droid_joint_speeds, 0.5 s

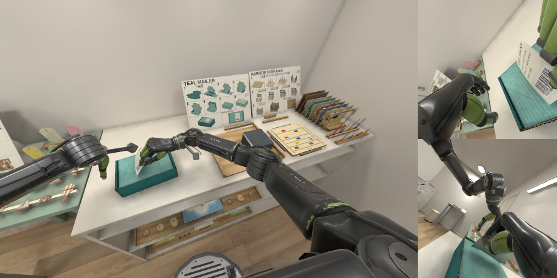R joints 62 8 -73 55 -27 59 83, 477 157 967, -20 77 -60, -14 59 80, 0, tips 16 44 123, 16 53 125, 7 45 63, -10 43 56, -22 42 51. L joints 73 56 -77 118 38 -99 68, 486 302 963, -5 31 -95, -95 -30 -5, 55, tips 15 -12 124, 21 -82 125, 4 -82 125, -13 -82 122, -28 -84 110. Torso joints 431. Base. Camera 104 -16 1405, 71 -16 -69, -22 -98 0

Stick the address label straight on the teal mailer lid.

[-0.09, -0.07, 0.07, -0.29, 0.06, 0.26, -0.20, 1.00, 0.000, 0.000, 0.000, 0.000, 0.000, 0.000, 0.000, 0.000, 0.000, 0.000, 0.000, 0.000, 0.000, 0.000, 0.000, 0.00, 0.00, 0.00, 0.00, 0.00, 0.00, 0.00, 0.43, 0.000, 0.000, 0.000, 0.000, 0.000, 0.000, 0.000, 0.000, 0.000, 0.000, 0.000, 0.000, 0.000, 0.000, 0.000, 0.000, 0.000, 0.000, 0.000]
